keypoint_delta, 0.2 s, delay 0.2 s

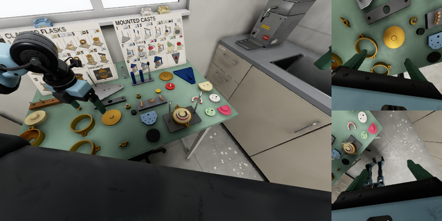R 347 108 180, 0 100 0, 99 0 -14, 110. L -294 336 259, 0 100 1, 98 0 -22, 106. Base. Head 8 54. Camera 1342, 0 81 59, 100 0 0

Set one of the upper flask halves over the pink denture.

R500500500500500500500500500 L423540495495500483503499513 B500500500 E499500
